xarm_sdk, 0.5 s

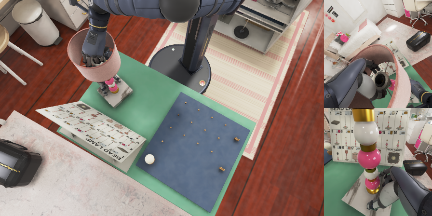R 550 41 43, -14 57 -81, 97 23 0, 58, tips 16 -3 125, 15 98 125, 6 43 75, -10 41 66, -22 39 59. L 549 56 357, 1 0 -100, -88 -48 -1, 57, tips 15 -11 124, 24 -83 125, 6 -83 126, -10 -40 66, -21 -40 59. Base. Camera 602 554 1081, -18 -24 -95, -80 60 0
right.set_servo_cartesian([549.9, 41.1, 42.7, -179.8, -35.7, 103.4])
right.set_gripper_position(515)
right.move_thumb(16.1, -2.6, 124.8)
right.move_index(14.8, 97.7, 125.3)
right.move_middle(6.2, 43.4, 74.6)
right.move_ring(-9.8, 40.7, 66.2)
right.move_little(-21.6, 39.2, 59.2)
left.set_servo_cartesian([548.6, 55.8, 356.8, -179.5, -0.5, -61.3])
left.set_gripper_position(506)
left.move_thumb(15.0, -10.7, 124.4)
left.move_index(23.7, -83.1, 125.5)
left.move_middle(5.9, -82.6, 125.6)
left.move_ring(-9.8, -40.3, 66.0)
left.move_little(-21.4, -39.6, 59.1)
base.move(0.0, 0.0, 0.0)

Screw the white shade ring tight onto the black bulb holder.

right.set_servo_cartesian([549.1, 38.6, 29.9, -180.1, -35.0, 103.5])
right.set_gripper_position(380)
right.move_thumb(5.1, 5.1, 125.2)
right.move_index(13.4, 95.0, 125.7)
right.move_middle(6.2, 43.4, 74.7)
right.move_ring(-9.8, 40.7, 66.4)
right.move_little(-21.4, 39.2, 59.2)
left.set_servo_cartesian([550.1, 56.1, 352.1, -179.9, -0.1, -2.2])
left.set_gripper_position(507)
left.move_thumb(14.8, -10.8, 124.4)
left.move_index(23.7, -83.3, 125.5)
left.move_middle(5.9, -82.2, 125.7)
left.move_ring(-9.8, -40.2, 65.7)
left.move_little(-21.2, -39.6, 59.2)
